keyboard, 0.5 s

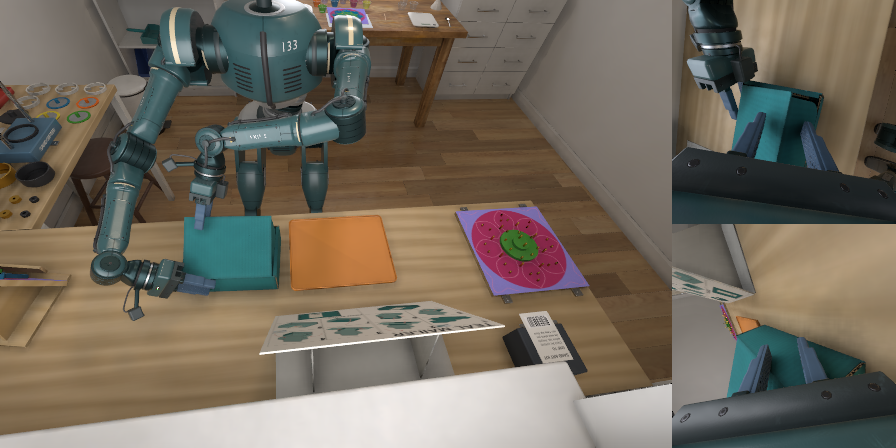R -280 723 320, 83 55 6, -55 83 -5, 35. L -301 629 463, -25 87 -43, -5 43 90, 47. Base. Camera 774, 5 80 59, 100 -6 0

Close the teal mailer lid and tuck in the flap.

L> d5 f23 s6 x1
